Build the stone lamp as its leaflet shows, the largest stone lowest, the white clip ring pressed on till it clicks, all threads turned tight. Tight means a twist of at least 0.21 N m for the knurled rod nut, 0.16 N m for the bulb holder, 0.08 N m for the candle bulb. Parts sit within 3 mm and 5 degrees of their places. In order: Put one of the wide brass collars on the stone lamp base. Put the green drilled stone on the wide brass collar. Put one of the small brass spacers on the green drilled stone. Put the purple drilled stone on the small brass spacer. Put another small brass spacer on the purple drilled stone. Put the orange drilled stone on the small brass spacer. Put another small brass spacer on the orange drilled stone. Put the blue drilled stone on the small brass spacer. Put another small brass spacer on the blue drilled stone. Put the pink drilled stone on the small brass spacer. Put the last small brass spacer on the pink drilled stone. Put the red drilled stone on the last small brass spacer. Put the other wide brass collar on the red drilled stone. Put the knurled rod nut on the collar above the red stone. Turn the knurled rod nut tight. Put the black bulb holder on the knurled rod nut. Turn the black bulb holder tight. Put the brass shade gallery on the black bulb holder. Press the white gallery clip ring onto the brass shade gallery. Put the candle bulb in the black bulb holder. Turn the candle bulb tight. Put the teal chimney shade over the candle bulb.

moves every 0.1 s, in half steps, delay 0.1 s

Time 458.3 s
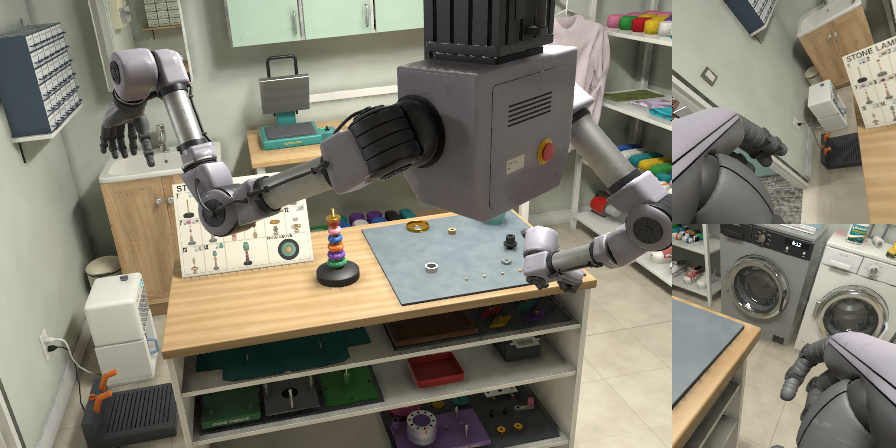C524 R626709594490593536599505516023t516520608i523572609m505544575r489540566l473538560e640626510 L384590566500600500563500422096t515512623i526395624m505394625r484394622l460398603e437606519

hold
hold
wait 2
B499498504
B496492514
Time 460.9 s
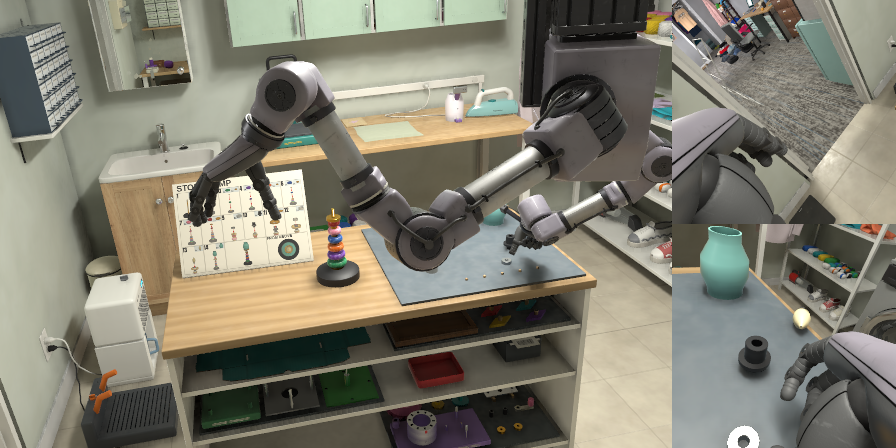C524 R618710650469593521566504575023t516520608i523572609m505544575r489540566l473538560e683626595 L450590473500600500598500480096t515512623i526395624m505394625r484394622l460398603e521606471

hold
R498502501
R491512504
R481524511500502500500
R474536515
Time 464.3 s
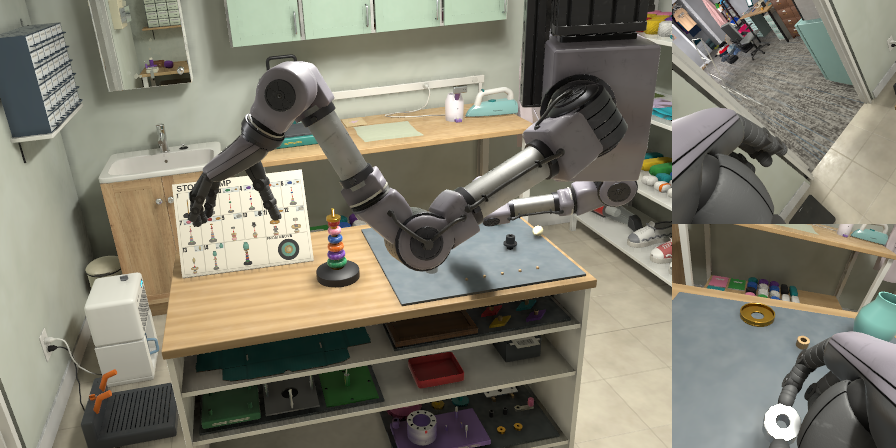C524 R569696657463593502516504599015t515525609i522564610m505545563r488542556l472539551e663644605 L450590473500600500598500480096t515512623i526395624m505394625r484394622l460398603e520606471

R380448512498454501500
R382450511498454501500
R380448512500452500500
R380448512500454500500
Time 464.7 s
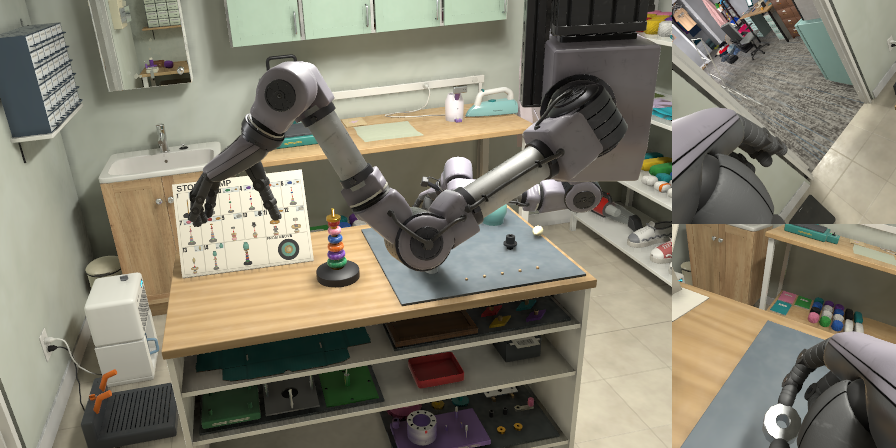C524 R544685659464593489482505598015t515525609i522564610m505545563r488542556l472539551e646651616 L450590473500600500598500480096t515512623i526395624m505394625r484394622l460398603e520606471

R380448512500454500500
R380448512500454500500
R377448511500454500500
R377448511501452502500
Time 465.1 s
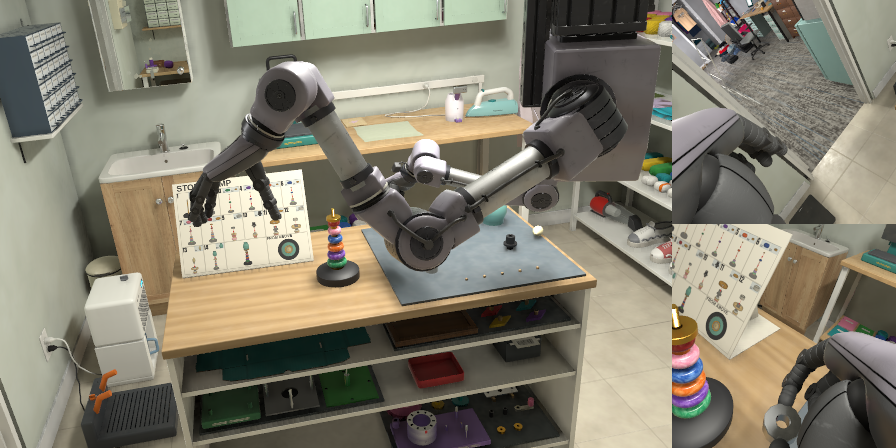C524 R515673661472593476446505584015t515525609i522564610m505545563r488542556l472539551e617653630 L450590473500600500598500480096t515512623i526395624m505394625r484394622l460398603e521606471

R383450510499456503500
R395454512498460501500
R411462508500466500500
R435474506500476500500
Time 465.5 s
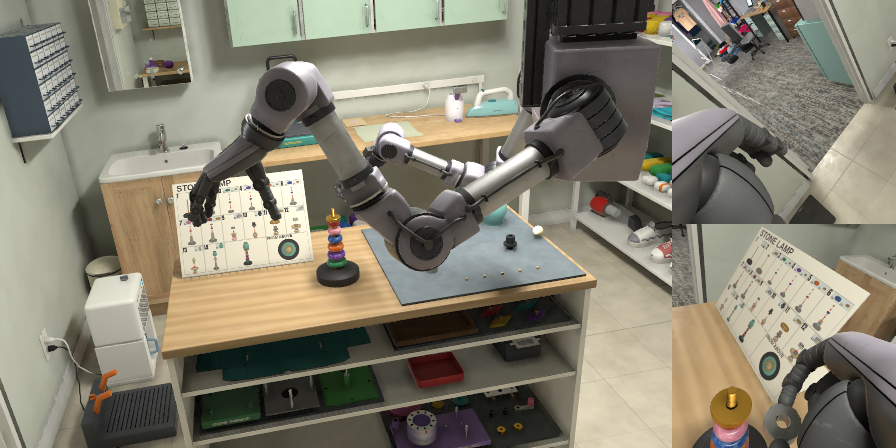C524 R494664663479593469425505566015t515525609i522564610m505545563r488542556l472539551e598649636 L450590473500600500598500480096t515512623i526395624m505394625r484394622l460398603e521606471

R463486502500486500500
R483494501
R497500499
hold
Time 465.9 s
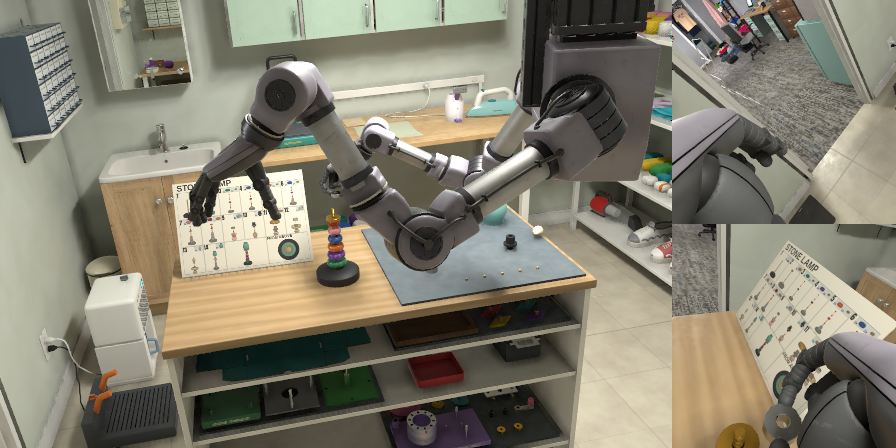C524 R487661663482593467419505559015t515525609i522564610m505545563r488542556l472539551e587644638 L450590473500600500598500480096t515512623i526395624m505394625r484394622l460398603e520606471

hold
R490508483
R482516466498500501500
R480522463
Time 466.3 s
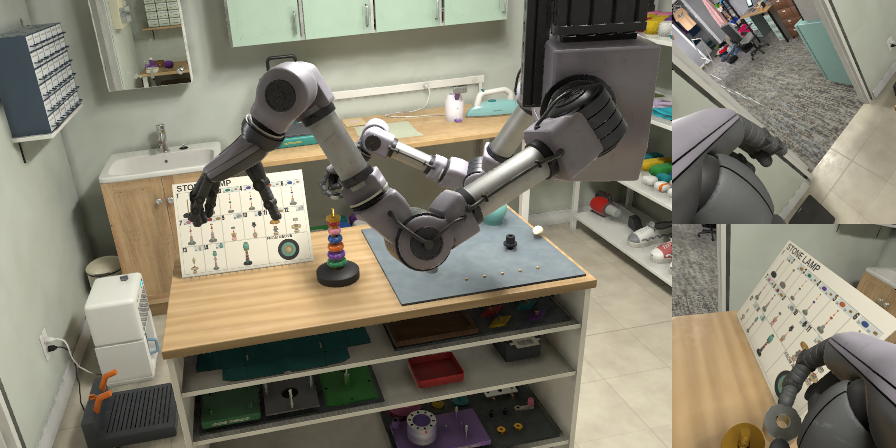C524 R486662661482593467419505559015t515525609i522564610m505545563r488542556l472539551e587645636 L450590473500600500598500480096t515512623i526395624m505394625r484394622l460398603e520606471

R488522475499500498500
R494514487
hold
R500500500
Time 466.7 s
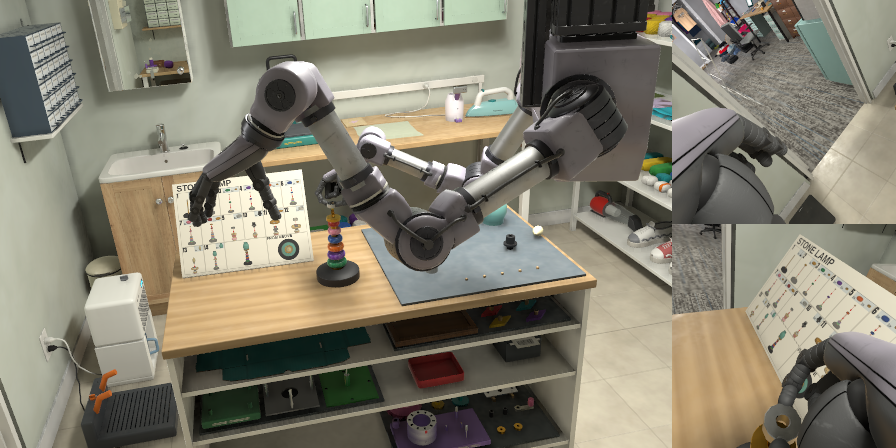C524 R484666656483593466419506559015t515525609i522564610m505545563r488542556l472539551e584646630 L450590473500600500598500480096t515512623i526395624m505394625r484394622l460398603e520606471

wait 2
R500502500
R500506500501500502500
R500508500
R500510500
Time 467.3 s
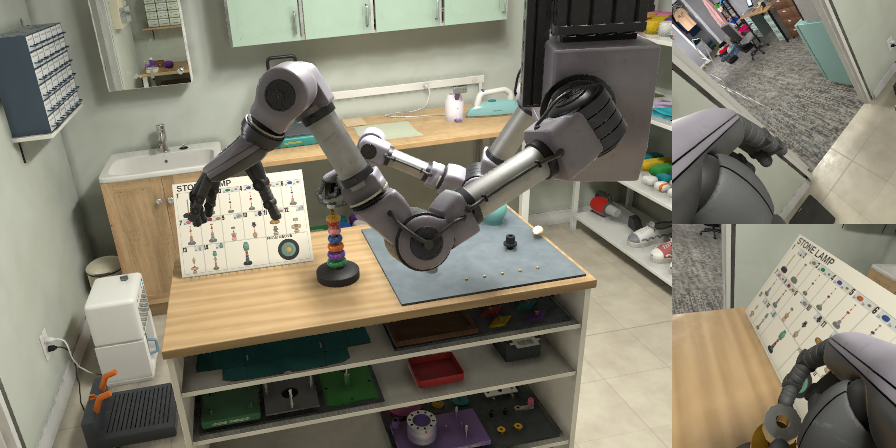C524 R484666656482593467419506559015t515525609i522564610m505545563r488542556l472539551e585646630 L450590473500600500598500480096t515512623i526395624m505394625r484394622l460398603e520606471

R500510500
R500508500
R500504500
hold
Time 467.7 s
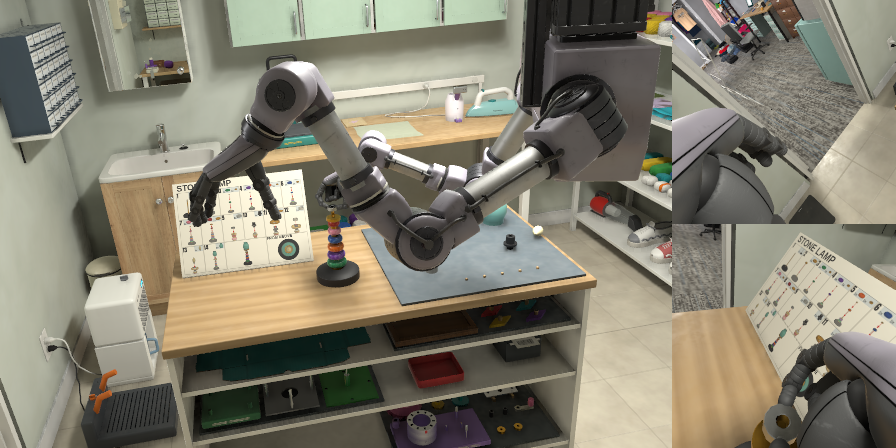C524 R484668656482593467419505559015t515525609i522564610m505545563r488542556l472539551e585647629 L450590473500600500598500480096t515512623i526395624m505394625r484394622l460398603e520606471

hold
R500508500
R500516500
R500520500
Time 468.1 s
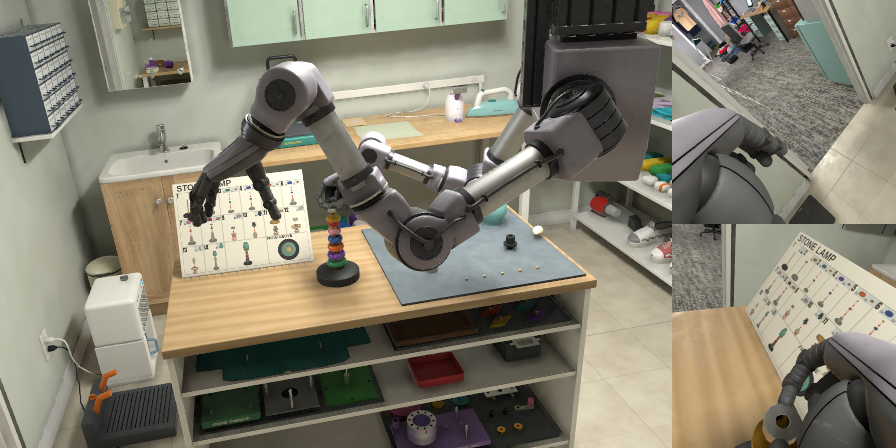C524 R484669656482592467419505559015t515525609i522564610m505545563r488542556l472539551e585647629 L450590473500600500598500480096t515512623i526395624m505394625r484394622l460398603e520606471

R500518500500504500500
R502510499500524500500
R504504498500550500500
R503502496500580500500
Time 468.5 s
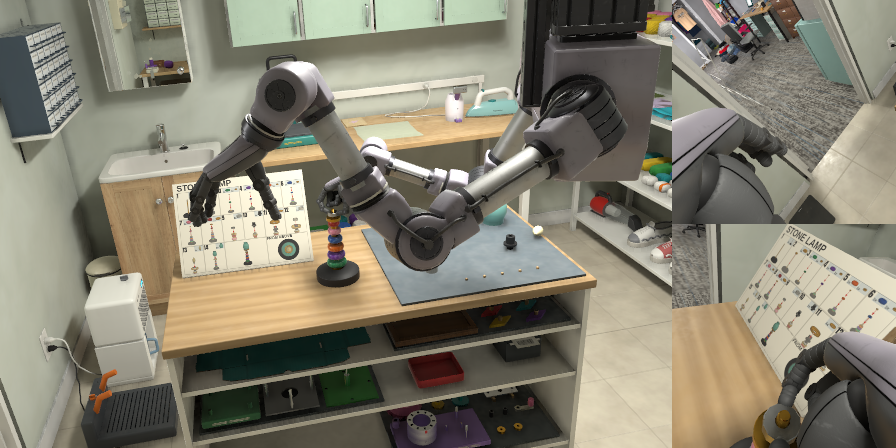C524 R484672656478592469427506568014t515525609i522564610m505545563r488542556l472539551e586648627 L450590473500600500598500480096t515512623i526395624m505394625r484394622l460398603e520606471

R504502494499602498500
R503500492501616497500
R501500493502618499500
R498500492502616499500
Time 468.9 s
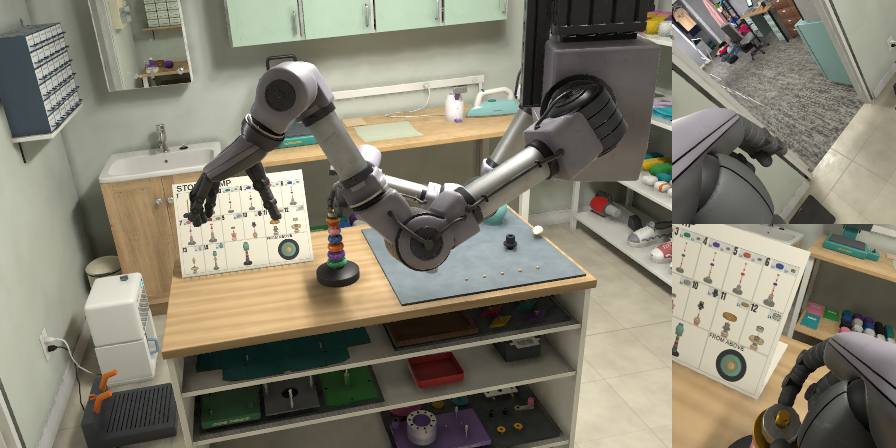C524 R484673656463593491494507600014t515525608i522563610m505545563r488542556l472539551e580648609 L450590473500600500598500480096t515512623i526395624m505394625r484394622l460398603e521606471

R497500493502616499500
R497500493502614499500
R497500493501608497500i500496499r500501499l500501500
R496500495499592498500t501501500i500498500r500501500
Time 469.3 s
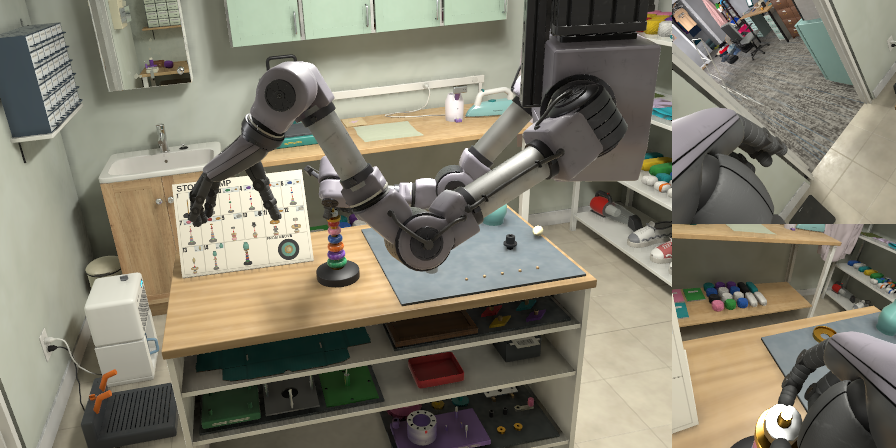C524 R484673656468592522568506573014t515526608i522563609m505545563r488542556l472539551e562637603 L450590473500600500598500480096t515512623i526395624m505394625r484394622l460398603e521606471

R496498497499572498500t500499500i500499500r500499500l500499500
R499500498499542498500i500500499r500499501l500499500
R499500498499518498500t500498500i500501499
R501500497t500498500
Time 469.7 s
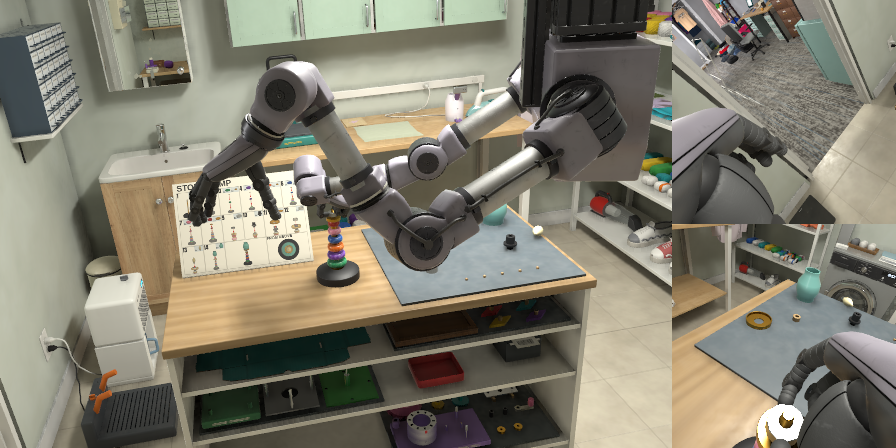C524 R484673656481592533593506536015t515525608i523565610m505545563r488542556l472539551e546619608 L450590473500600500598500480096t515512623i526395624m505394625r484394622l460398603e521606471

Rt500497500i500502500
Rt500496500i500504500
Rt500498500
R500500500500492500500i500504500m500499503r500499502l500499502
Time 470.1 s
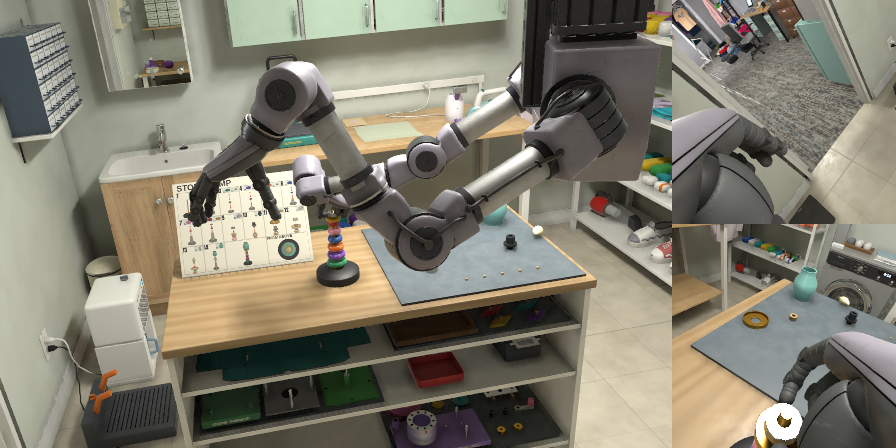C524 R484673656482593533593506536020t515521608i523568609m505545563r488542557l472539551e545617608 L450590473500600500598500480096t515512623i526395624m505394625r484394622l460398603e520606471

R501500502500464500500m500500506r500499505l500499505
R504502503501434497500t501501500m500500506r500499505l500498505
R506502504501414497500m500500506r500499506l500499505
R503500507502398499500m500499505r500499505l500500504
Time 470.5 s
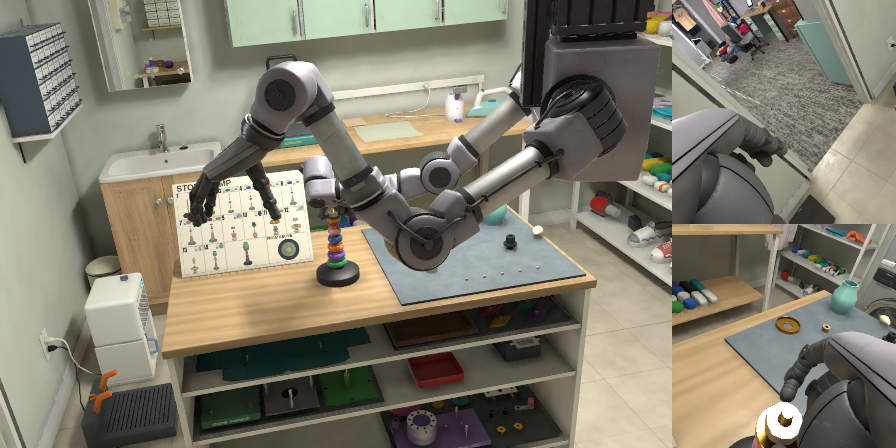C524 R484673656473593525576505565021t515521608i523571609m505545569r489541561l473537556e553628605 L450590473500600500598500480096t515512623i526395624m505394625r484394622l460398603e520606471

R502500508501390502500m500499504
R503500507503384501500r500500502
R501498506501384502500l500500501
R499498507501384502500m500500501
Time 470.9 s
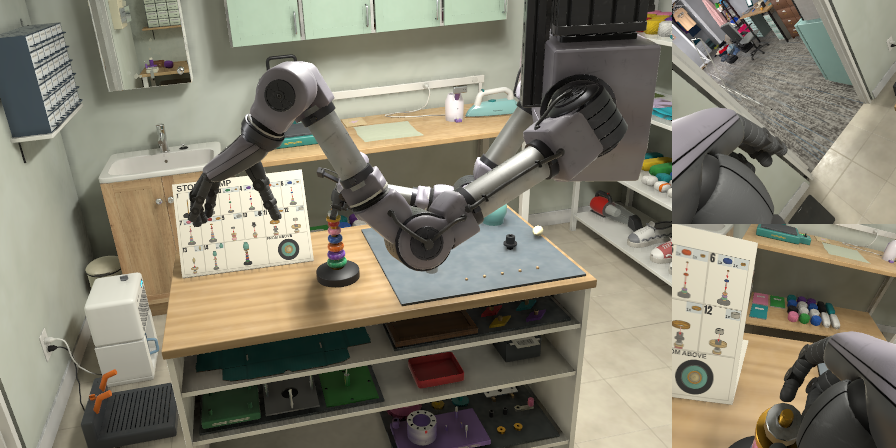C524 R484673656463593498507505600020t515522608i523571609m505544573r489540566l473538559e573645604 L450590473500600500598500480096t515512623i526395624m505394625r484394622l460398603e520606471

R495498509501382502500
R494498505499382503500
R495498503499384503500
R495498503498382501500
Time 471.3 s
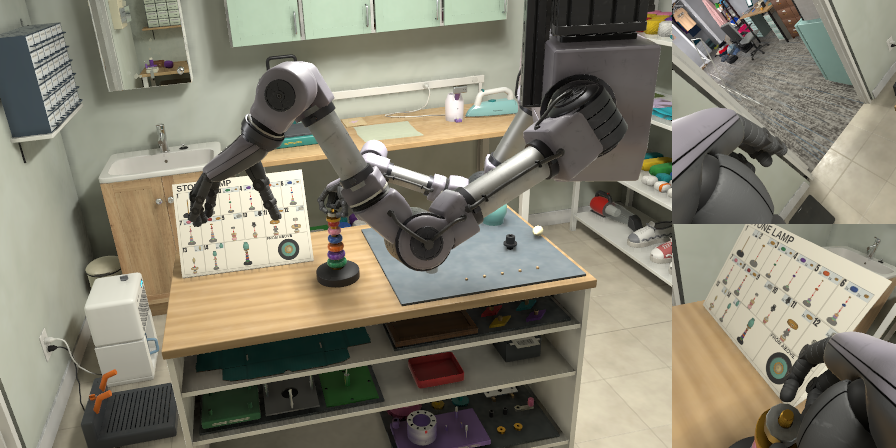C524 R483673656477593471429505571020t516522608i523571609m505544574r489540566l473538560e585649620 L450590473500600500598500480096t515512623i526395624m505394625r484394622l460398603e520606471

R495496503498382501500
R494496501498384501500
R494496501496394502500t500503500i500497500
R496496500496406502500t500505500i500495500
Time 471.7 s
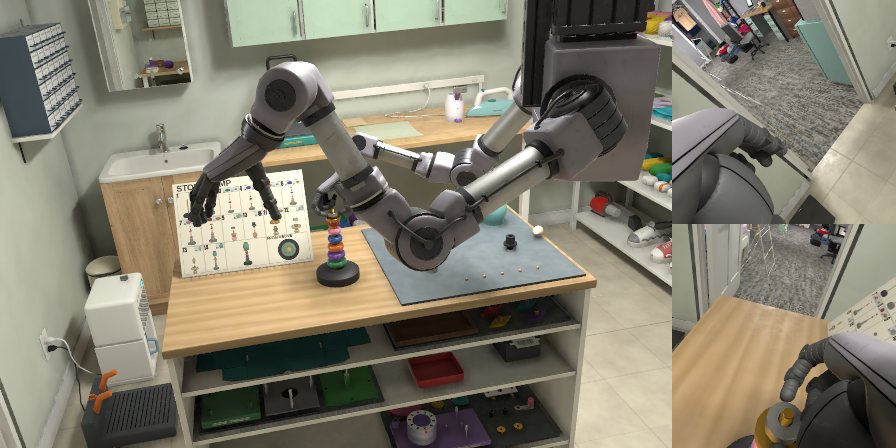C524 R484673656507593464400505493020t516522608i523571609m505544574r489540566l473538560e579639640 L450590473500600500598500480096t515512623i526395624m505394625r484394622l460398603e520606471

R496496500498420501500
R496498497497436499500t500498500i500495500
R498496496499466498500i500495500
R502498499500498500500i500495500
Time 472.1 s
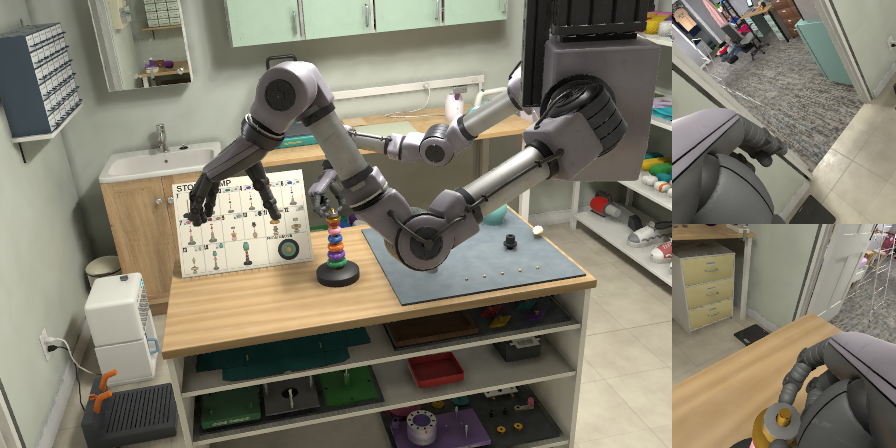C524 R483673656524593471417504444016t515524608i523565610m505544574r489540566l473538560e560622644 L450590473500600500598500480096t515512623i526395624m505394625r484394622l460398603e520606471

R503500501500530500500t500502499i500498499
R504502505502556499500t501507498i500495497m500500497r500500498l500500498
R504502505502584499500t501511497i499492495r500500497
R506502504500604500500m500500497l500500497
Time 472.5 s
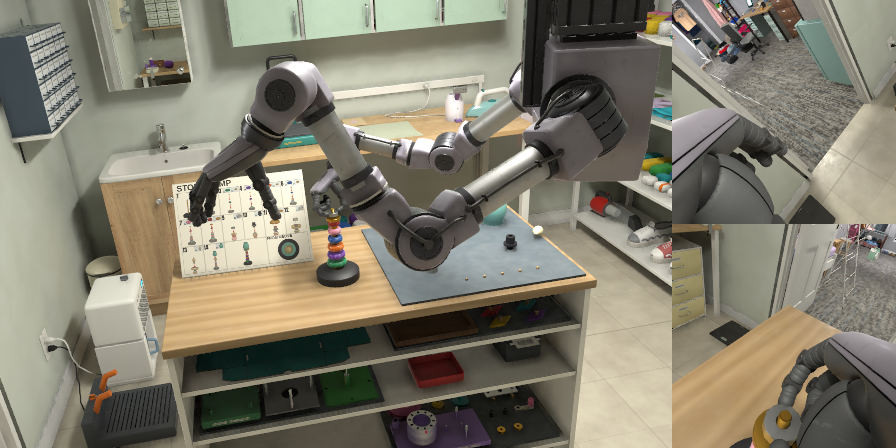C524 R483673656516593467405505469013t516525608i522563609m505544573r489540565l473538559e566628643 L450590473500600500598500480096t515512623i526395624m505394625r484394622l460398603e520606471

R507500501498612501500t501511497i499490495m500500497r500500497
R506500499499616503500m500500497r500500497l500500498
R506502499499614503500i499489495m500500497l500500498
R505502497501618502500m500500497r500500497l500500498
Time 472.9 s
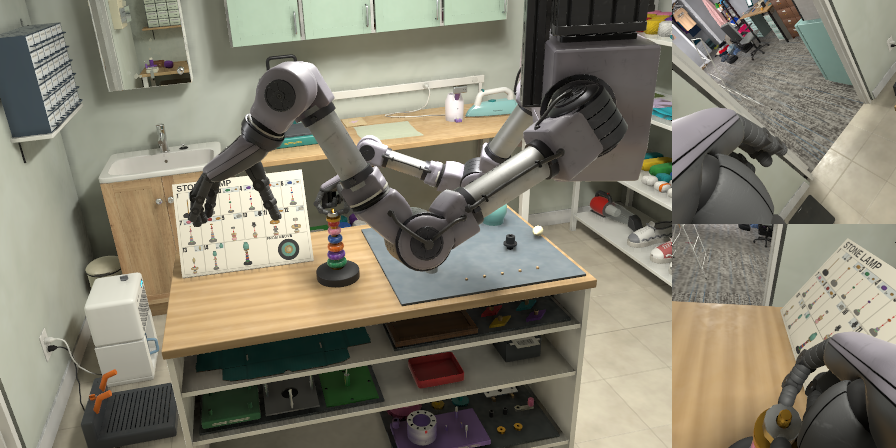C524 R484673656486593465412505547012t515526608i522564609m505544569r489540561l473538556e584645634 L450590473500600500598500480096t515512623i526395624m505394625r484394622l460398603e520606471

R505502496500618500500
R505502496500616500500m500500497r500501497l500501498
R502502495502614499500
R501502493502618499500m500500497r500501498l500501498
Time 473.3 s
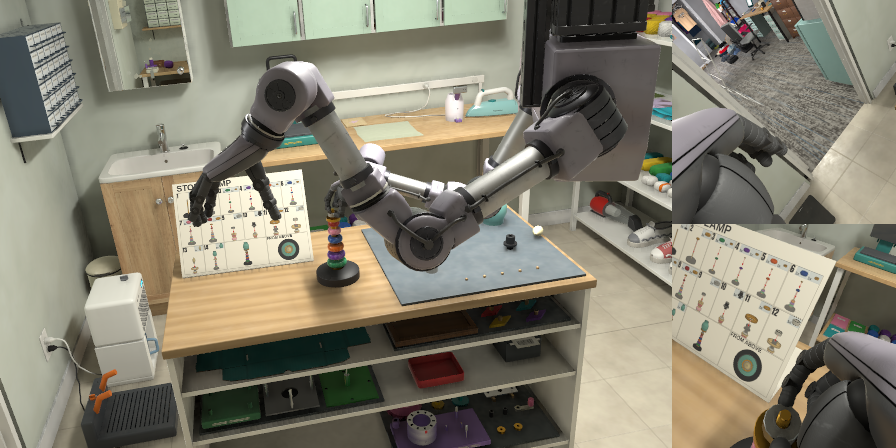C524 R484673656464593486477505597012t515526608i522563610m505544566r488540558l473538554e582649612 L450590473500600500598500480096t515512623i526395624m505394625r484394622l460398603e521606471

R499502494502618499500
R497502495502614499500
R497502495502610499500m500501499r500502499l500501499
R496502495501606497500t502508498i499492497r500501499
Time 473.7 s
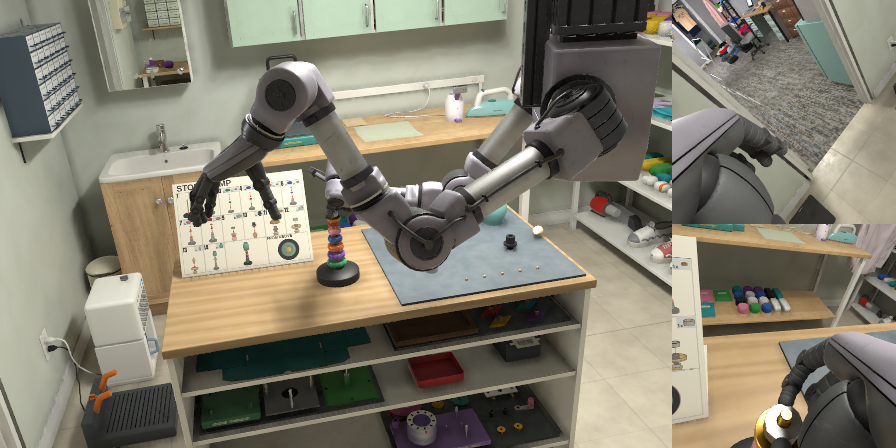C524 R484673656467593518558505581012t514526608i522563610m505544563r488541557l473539552e566640603 L450590473500600500598500480096t515512623i526395624m505394625r484394622l460398603e521606471

R496500497499586498500t501502499i500497499r500500501
R497500499499566498500t500499500i500499500m500499501r500499501l500499501
R500500500500536500500i500500499
Rt500498501i500501500
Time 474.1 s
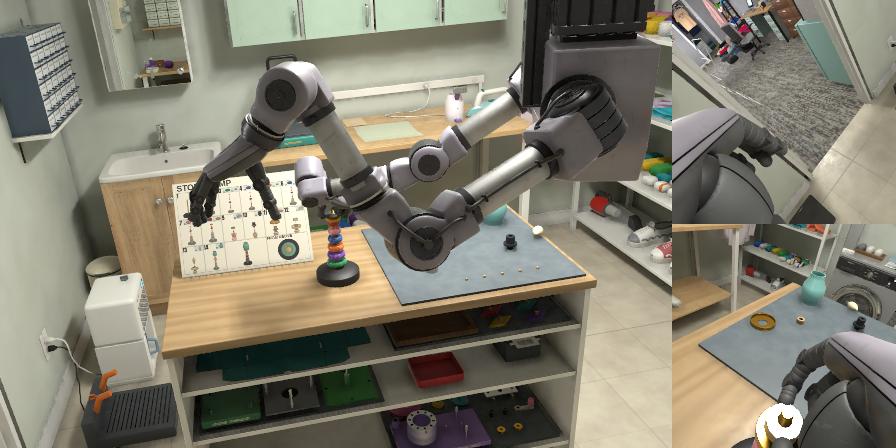C524 R484673656482593533592504538013t514526608i522564610m505544563r488541557l473539552e546620607 L450590473500600500598500480096t515512623i526395624m505394625r484394622l460398603e521607471

Rt501498500
R500500500t501496500i500503500
Rt501494501i501507499m500500503r500499502l500500502
Rt501496501i501505500m500500506r500499505l500499504
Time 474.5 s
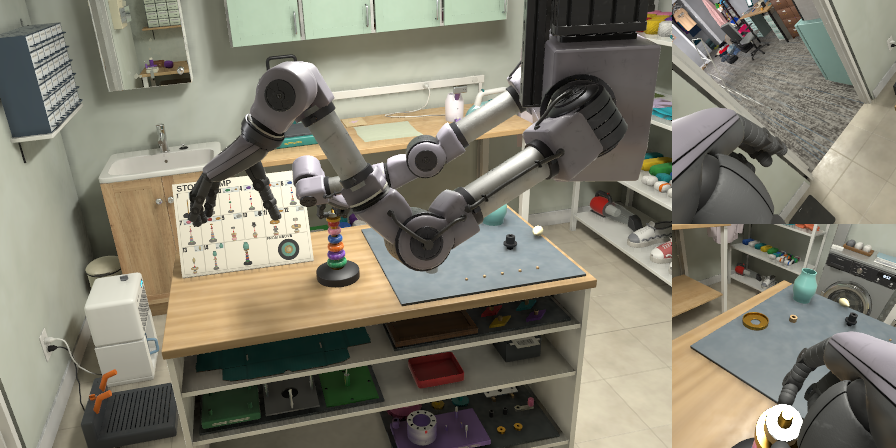C524 R484673656483593534593505536017t515523608i523566610m505544564r488541557l473539553e545617608 L450590473500600500598500480096t515512623i526395624m505394625r484394622l460398603e520606471

R500500500500490500500t500499500m500500506r500499506l500499505
R500500500500462500500t500502499m500500506r500499506l500499504
R502502499499438498500t500502500m500500505r500500504l500500503
R504502500500426500500r500500503
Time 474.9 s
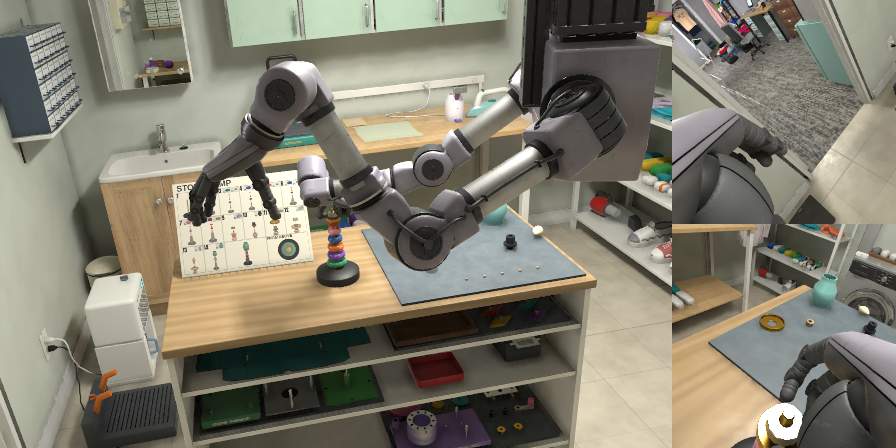C524 R484673656477593529585505552021t515521608i523571610m505543571r489540564l473537558e549623607 L450590473500600500598500480096t515512623i526395624m505394625r484394622l460398603e520606471

R502500504500406500500
R503500505500392500500
R502500508503388501500
R502500508502386504500
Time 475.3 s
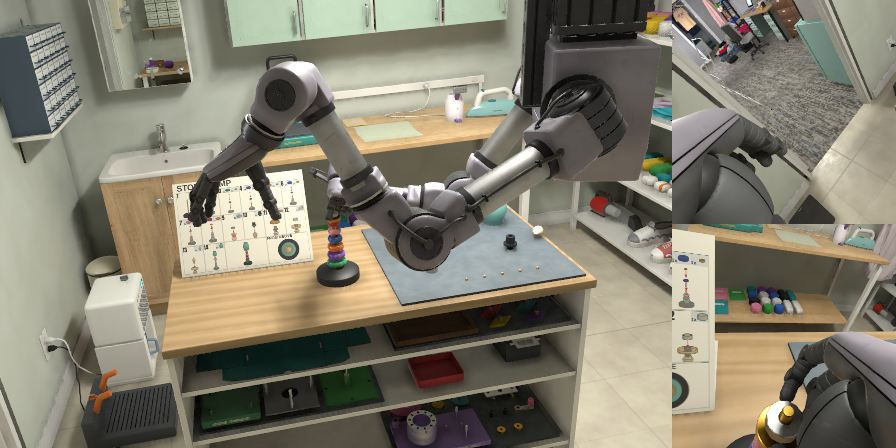C524 R484673656464593507531505595021t515522609i523571610m505543574r489540566l473538559e567641603 L450590473500600500598500480096t515512623i526395624m505394625r484394622l460398603e520606471

R499500507501384502500
R496498506501384502500
R494496505499384503500
R495498503498384501500
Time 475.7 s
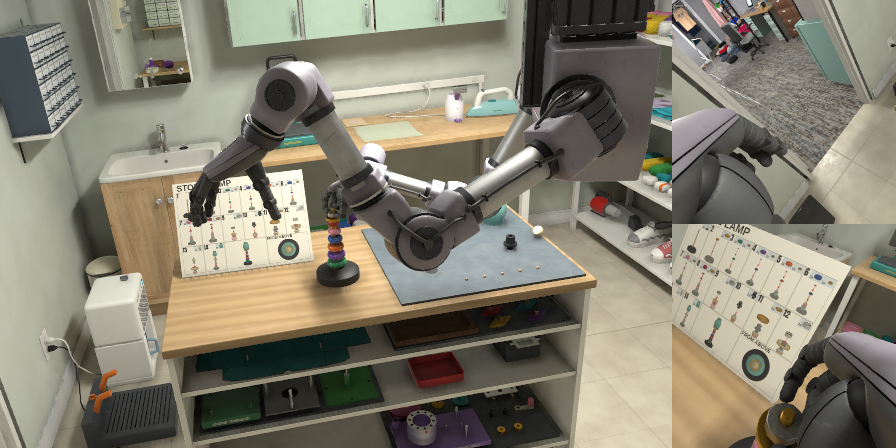C524 R484673656471593478450504586021t515522609i523571610m505543574r489540566l473538559e583649613 L450590473500600500598500480096t515512623i526395624m505394625r484394622l460398603e520606471

R495496503498382501500
R494498501498382501500
R495498503496382502500
R494496501496388500500t501502500i500497500
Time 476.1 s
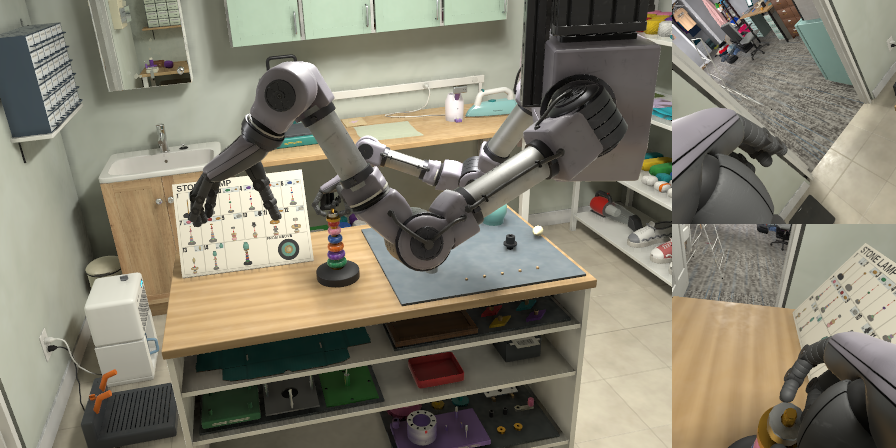C524 R484674655498593464402505519021t515522609i523571610m505543574r489540566l473538559e584644635 L450590473500600500598500480096t515512623i526395624m505394625r484394622l460398603e520606471

R494494501496404502500t501504500i500495500
R495496498498418501500t500504500i499495500
R496498497499432498500t500499500i500495500
R498496496497458499500i500495500
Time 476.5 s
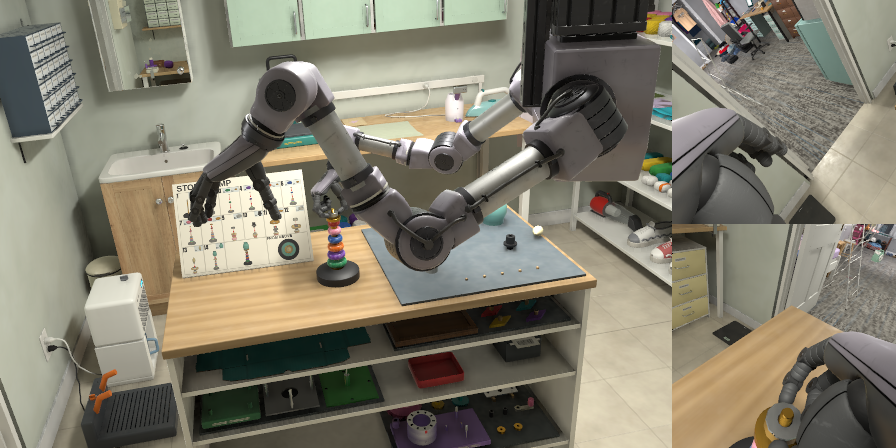C524 R484673656521593469412504453015t516524609i523566610m505543574r489540566l473538559e566628643 L450590473500600500598500480096t515512623i526395624m505394625r484394622l460398603e520606471

R499498498500490500500i500495500
R503502501502524499500i499495500
R504502503500550500500t500504499i500497498
R506502504500580500500t501508497i500494496m500500497r500500497l500500498
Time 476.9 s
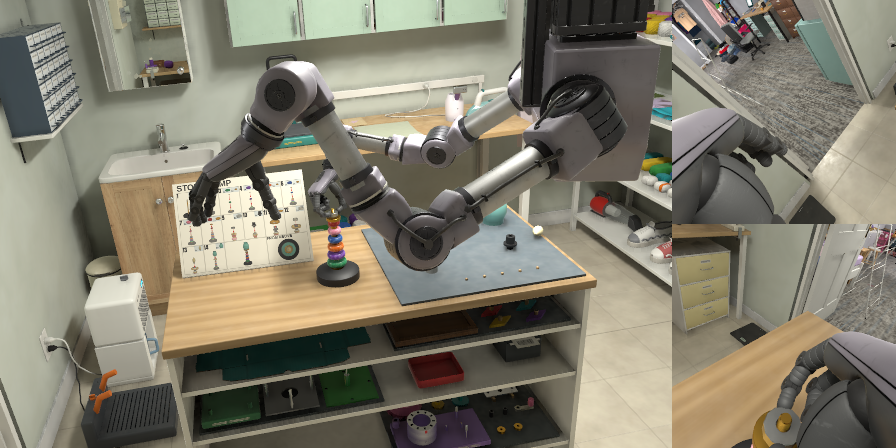C524 R483673655521593469412505453016t515522609i522562610m505543574r489540566l473538559e561623643 L450590473500600500598500480096t515512623i526395624m505394625r484394622l460398603e521606471

R506502504500600500500t501512496i499491494
R508502503500614500500m500500497r500500497l500500497
R507502501498614501500t501509497m500500497r500500497
R506502499499616503500m500500497r500500497l500500498
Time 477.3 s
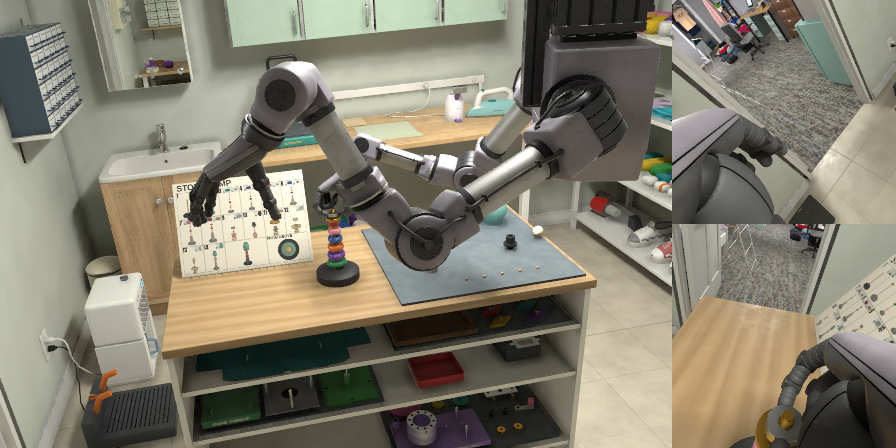C524 R483673656496593463403505524013t515526608i522563610m505543571r489540563l473538556e581641639 L450590473500600500598500480096t515512623i526395624m505394625r484394622l460398603e520606471

R506502499501616502500t502508497m500500497l500500498
R507502497500618500500m500500497r500501497l500500498
R505502496500616500500
R504502494502614499500m500500497r500501497l500501498
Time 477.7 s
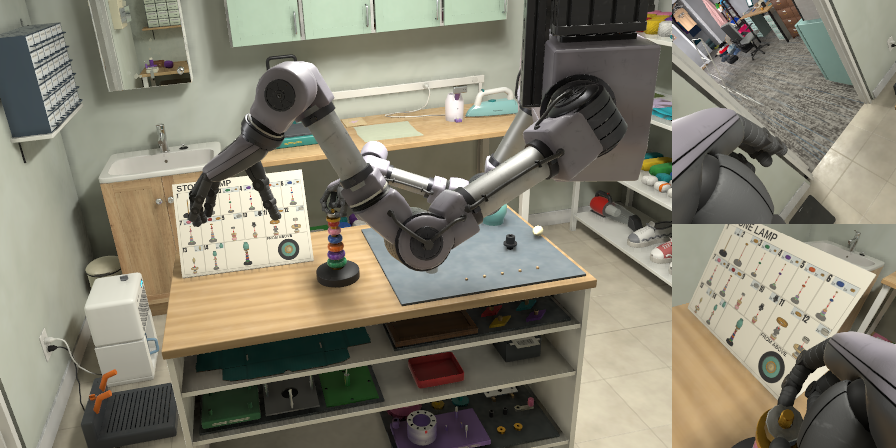C524 R483673656469592478454505589012t515526608i522563610m505543567r488541559l473538554e585649618 L450590473500600500598500480096t515512623i526395624m505394625r484394622l460398603e520606471

R504502494502616499500
R503502492502616499500
R502502490502618499500m500501498r500501499l500501498
R500500491499612498500
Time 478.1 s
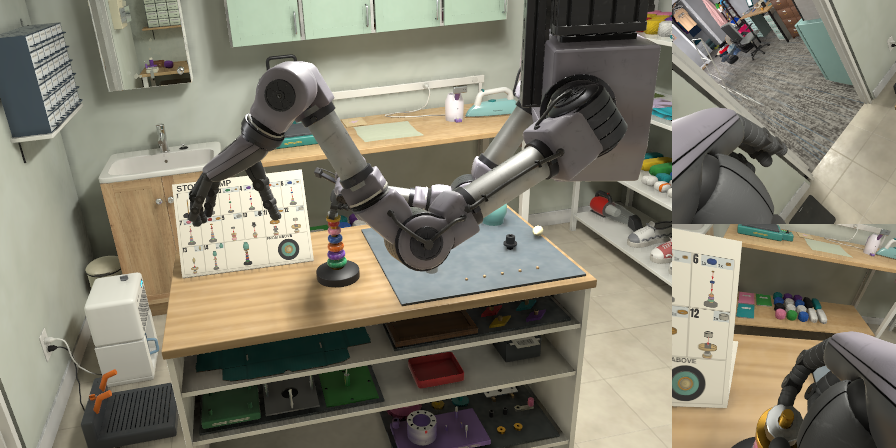C524 R484673656465593513546505589013t516526608i522563610m505544564r488541557l473539552e566640603 L450590473500600500598500480096t515512623i526395624m505394625r484394622l460398603e521606471

R498502492499606498500t500506498i499491495l500501499
R498500492500590500500t501503499i500496498m500500501l500500501
R499500494500568500500t500499500i500499500m500499501r500499501l500499501
R500500496499542498500i500501500l500499501
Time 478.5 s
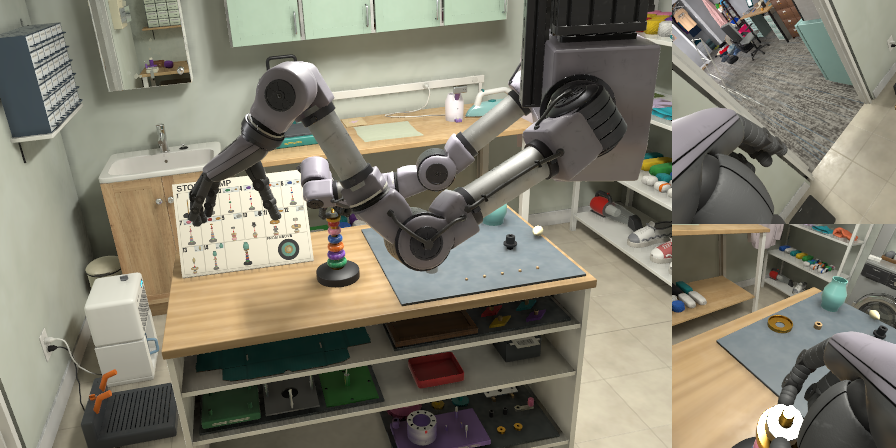C524 R484673656478592531588505547013t516526608i522564610m505544564r488542556l472539552e551626606 L450590473500600500598500480096t515512623i526395624m505394625r484394622l460398603e521606471

Rt500498500
Ri500501500
Rt500497500i500502500
Rt500495500i501506500m500500502r500500501l500500502
